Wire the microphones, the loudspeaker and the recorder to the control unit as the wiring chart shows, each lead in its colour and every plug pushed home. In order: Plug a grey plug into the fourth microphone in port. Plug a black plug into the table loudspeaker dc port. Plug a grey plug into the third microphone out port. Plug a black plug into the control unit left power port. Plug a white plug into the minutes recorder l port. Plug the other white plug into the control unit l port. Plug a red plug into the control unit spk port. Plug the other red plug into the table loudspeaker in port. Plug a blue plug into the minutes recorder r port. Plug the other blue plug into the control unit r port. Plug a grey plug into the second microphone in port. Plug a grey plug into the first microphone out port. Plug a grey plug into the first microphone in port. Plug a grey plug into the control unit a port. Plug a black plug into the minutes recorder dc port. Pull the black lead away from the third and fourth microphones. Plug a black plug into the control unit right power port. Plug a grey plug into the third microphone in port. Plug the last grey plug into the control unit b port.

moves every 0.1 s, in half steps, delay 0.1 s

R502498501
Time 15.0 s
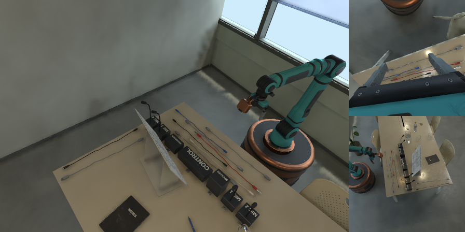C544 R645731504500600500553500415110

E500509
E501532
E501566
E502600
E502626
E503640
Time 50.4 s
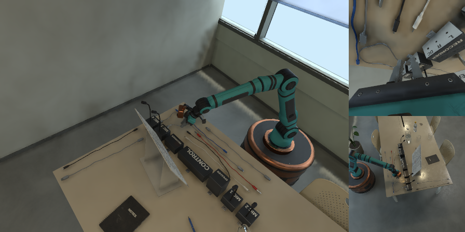C544 R536770506451586510479499402022

R570512483502562500500
R567514485501558497500
R559512485501552497500
R551510488499544498500
R539506491500534500500
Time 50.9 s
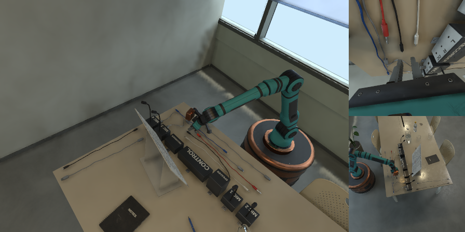C544 R551773503461587531437499422022

R528504494500524500500
R515500495502512499500
hold
hold
hold
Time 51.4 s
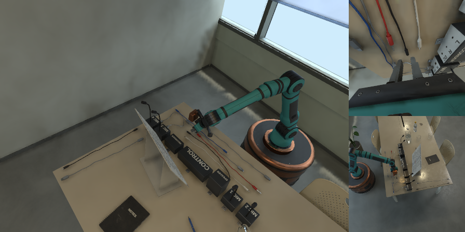C544 R553774502464586535431500428022

R491520511500500500503
R480542522
R472560526
R474556522
R484546515
R493536510
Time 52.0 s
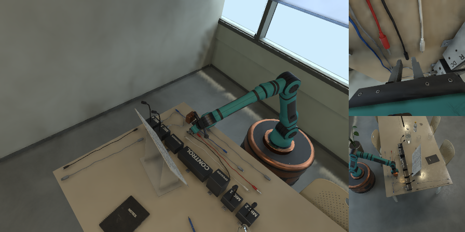C544 R548785507464587535431500428025

R500520503
R503506500
hold
hold
hold
R501498499500500500475
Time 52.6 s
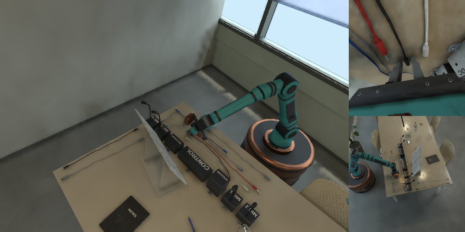C544 R548788507464587535431500428025

hold
hold
hold
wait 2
R504462499
R507428493500496500500
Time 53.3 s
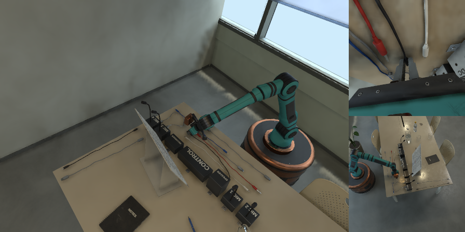C544 R548787507464587535431500428010

R521406469500480500500
R534414443500460500500
R546432422500446500500
R553450415498440501500
R556468411498438501500
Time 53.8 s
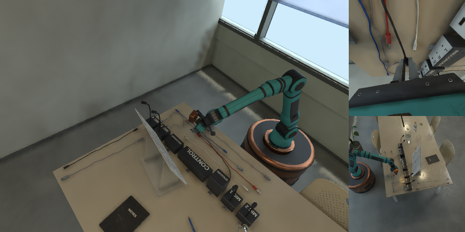C544 R556769493454586520460501408010

R554480411498438501500
R556490409500438500500
R555496409500438500500
R556500410498436500500
R557502410498436498500
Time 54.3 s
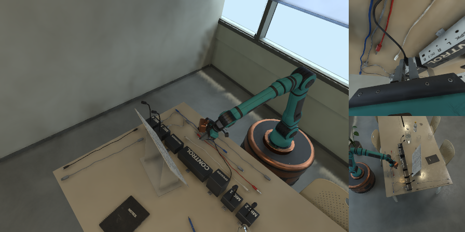C544 R567768474450586499504501400010

R558506410498436498500
R560514410498438500500
R557524411498438500500
R553532413498440499500
R531546420498450499500
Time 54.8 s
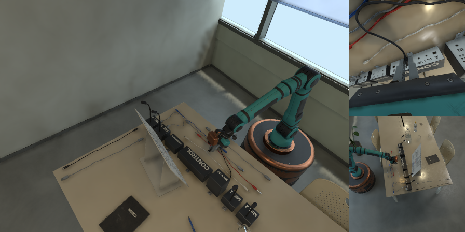C544 R581773451458587473555501416010

R510554429498464499500
R488552445498480499500
R479540463
R484522482
hold
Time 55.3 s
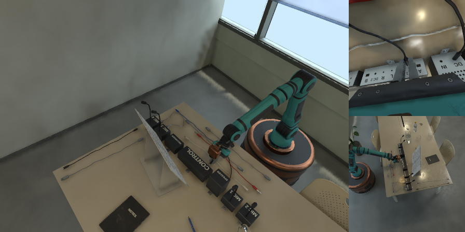C544 R579782441462587468565500424010

hold
hold
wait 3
R500498503
hold
R500498503
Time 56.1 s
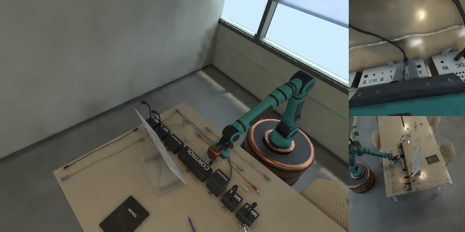C544 R579782441462587468565500424010

hold
hold
R489498491
R479496482
R476498479
R482498484
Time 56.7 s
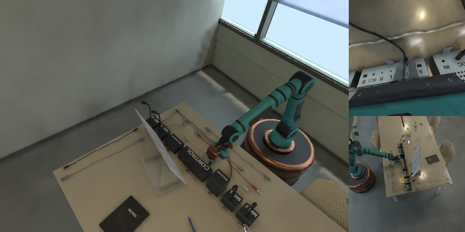C544 R576782439462587468565500424010

R486496488
R488494490
R485496487499500502500
R485496487
R486496488
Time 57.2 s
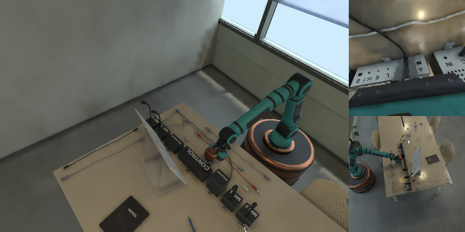C544 R573783437463587468565500424010

hold
R495496496
R500496500
hold
hold
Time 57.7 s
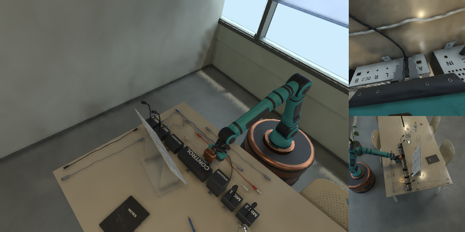C544 R573783437463587468565500424010

R502496501500500500500
hold
hold
hold
R502496501500500500512
hold
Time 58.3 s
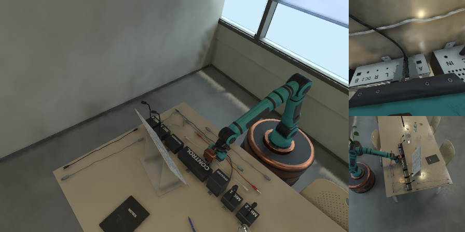C544 R573783437463587468565500424016

hold
hold
R502496501
R499472504497502503500
R494442510497508503500
R484430531499524502500
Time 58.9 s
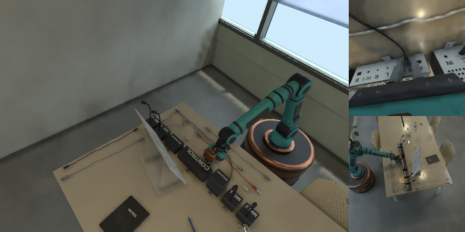C544 R573780437462587468564500423022

R475442555500544500500
R467460573500556500500
R465470580502560501500
R465478581502562501500
R466484579502562501500
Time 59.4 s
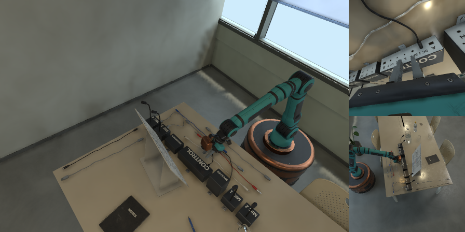C544 R566769451453587483533500406022

R466490580500562500500
R467496581500562500500
R467502581502562500500
R467506580502562502500
R468512578502560502500
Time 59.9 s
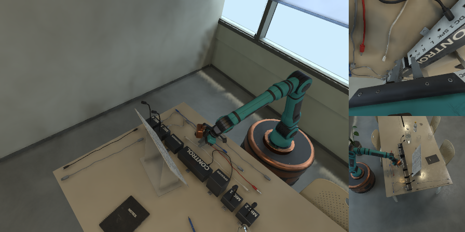C544 R558768469451587507484499401022

R469514578502560502500
R472520572502556499500
R476520562502548499500
R482516551500538500500
R487512539502530499500
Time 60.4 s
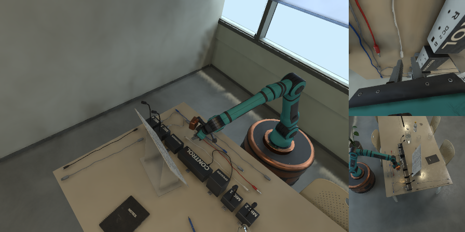C544 R551772485459587528444500417022

R493506522500520500500
hold
hold
hold
hold
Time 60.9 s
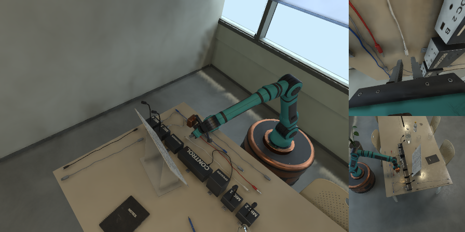C544 R550774489462587532435500424022

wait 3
R492520509500502500503
R482542518500504500500
R473560523500506500500
R476556521501506502500
R485546513
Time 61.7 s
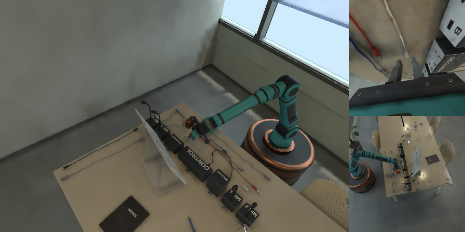C544 R546783493463587533432500426025

R494534505
R499518501500502500500
hold
hold
hold
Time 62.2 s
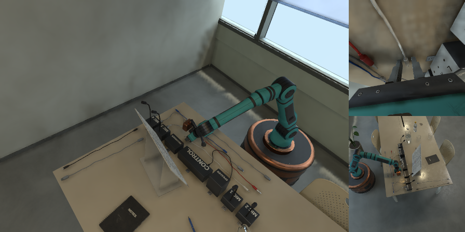C544 R544788494464587534431500427025

hold
hold
R503498500500500500475
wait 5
R503458500500498500500
R503424500500492500500
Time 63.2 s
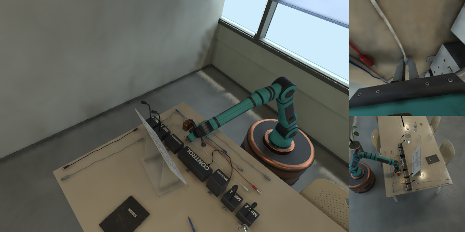C544 R545788494464587534431500427010

R503418497499472501500
R506446495500450500500
R505474493500436500500
R505486494500432500500
R506494494498432501500
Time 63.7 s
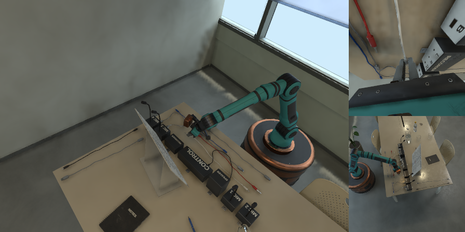C544 R545776493455587522458501409010

R506496493499432503500
R508496492499432502500
R509494492498432500500
R510494491498432500500
R508496492498432500500
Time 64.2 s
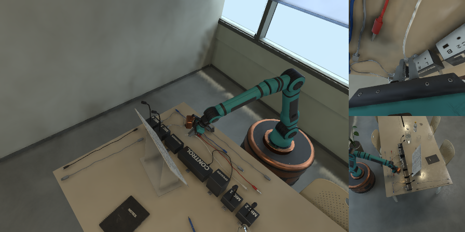C544 R546775491450587495511500401010

R509496493500432500500
R508498492500434500500
R498510484498442499500
R485524474498454499500
R475536469498472499500
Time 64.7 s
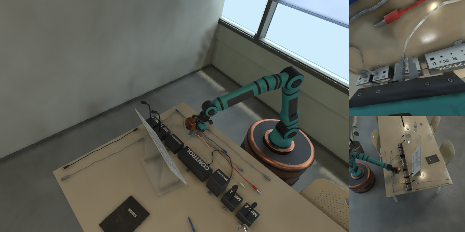C544 R547776488459587471558500418010

R472536471500486500500
R484522482
R494508492
hold
hold
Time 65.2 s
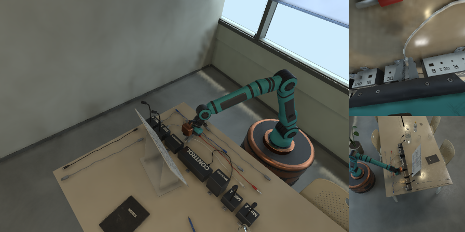C544 R542783484462587468565500424010

hold
R492498493
R483496486
R482498482
R486498485
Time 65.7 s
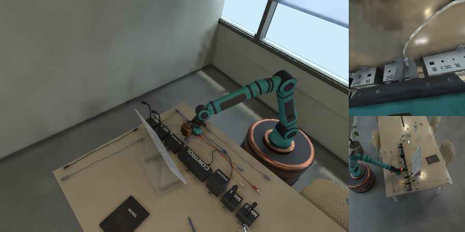C544 R539783482463587468565500424010

R491494489499502502500
R489494488
R488498487
R488498487
R488498487
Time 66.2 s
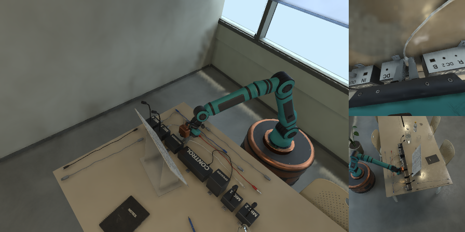C544 R538783480463587468565500424010

R485498487
R486498488
hold
R495498496
R500498500
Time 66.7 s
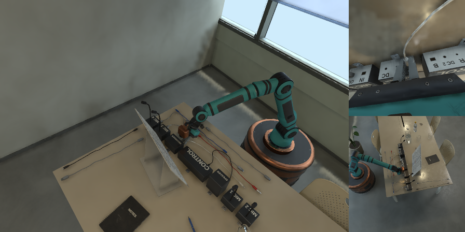C544 R537783479463587468565499424010

hold
hold
R503496500500500500500
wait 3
R503496500500500500512
hold
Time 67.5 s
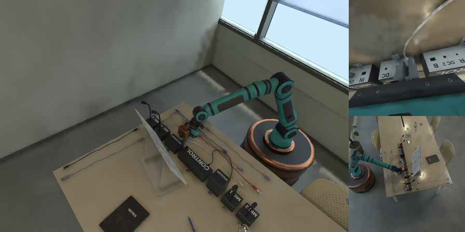C544 R537783479463587468565499424014

hold
hold
R503494500
R512474495500496503500
R526446491499488504500
R566446475495472506500
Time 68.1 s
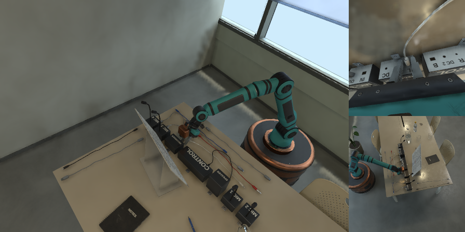C544 R538780479463587467566500425022

R606470461493454507500
R631494439492440506500
R634500422493436504500
R629498408494436502500
R622496398496436500500
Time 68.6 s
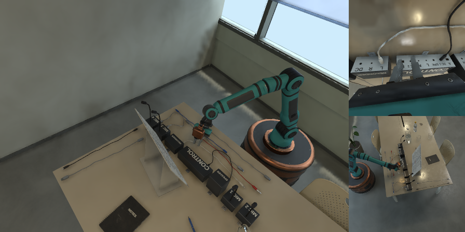C544 R562775467475583450590500456022

R618492395499436498500
R614490390501438497500
R614490390502438500500
R613492391502438500500
R613494397504438498500
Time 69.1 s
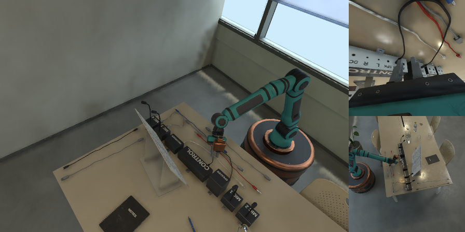C544 R588774442501583445600501504022

R613498400506438499500
R607498408506444499500
R596498420506448502500
R576498437504458501500
R561500452504468500500
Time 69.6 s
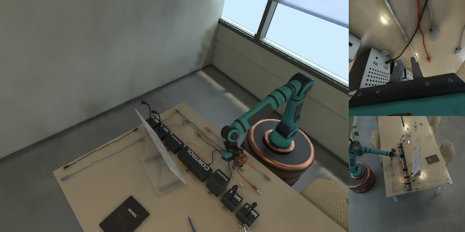C544 R612774421523586454588501547022

R537500471503482499500
hold
R506498499500498500500
hold
hold
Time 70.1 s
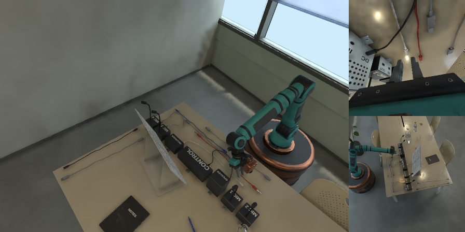C544 R618774416528587459583500556022

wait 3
R499496502
hold
R501498503
R501498503
hold
hold
R510520490500500500503
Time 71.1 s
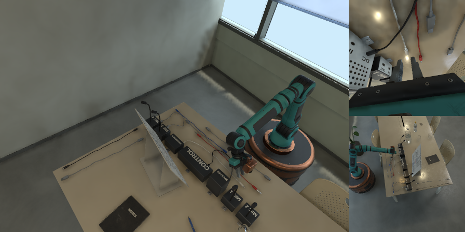C544 R618774416528587459583500556022

R516542480
R521558473
R519556476500502500500
R514546483
R508536491
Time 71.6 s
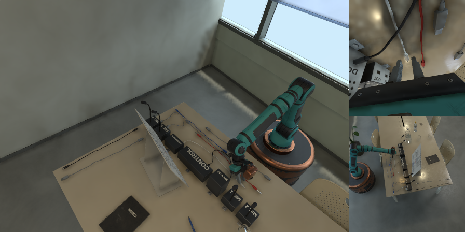C544 R621785411528587459583500556025

R503520499
R501508503
hold
hold
R502498501500500500475
hold
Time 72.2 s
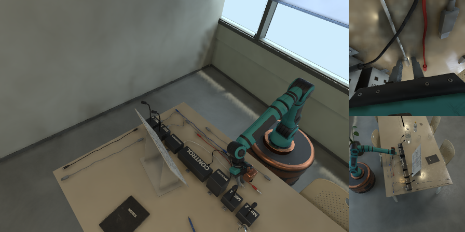C544 R622788411528587459583500556025

hold
hold
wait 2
R502462504
R505428513
R520404542499502502500
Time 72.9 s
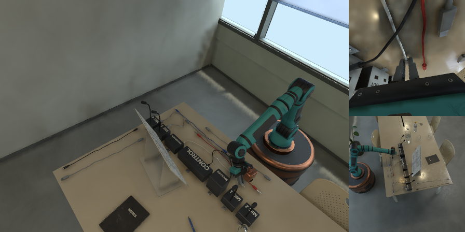C544 R622781412528587459583500556010

R536410575500504500500
R549426603498508499500
R553440616500510500500
R548454625500514500500
R541460628500518500500
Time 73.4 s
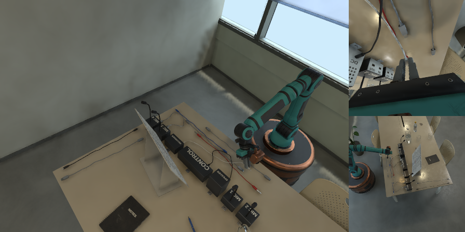C544 R632767433525586456587501550010

R531470634501526498500
R522476637503534499500
R510484640503542499500
R497488637502548501500
R475494620502556501500
